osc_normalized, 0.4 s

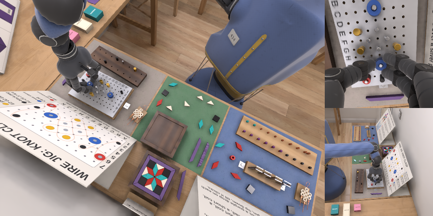R 819 -143 45, 0 0 -100, 93 37 0, 10, tips 0 -17 176, 15 16 178, -15 16 177. Base. Camera 757 255 634, -22 -26 -94, -86 50 6

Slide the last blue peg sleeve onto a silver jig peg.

[-0.003, 0.003, -0.002, 0.000, 0.000, 0.000, 0.81, 0.000, -0.055, 0.015, 0.000, 0.048, 0.010, 0.000, 0.043, 0.008, 0.000, 0.000, 0.000]
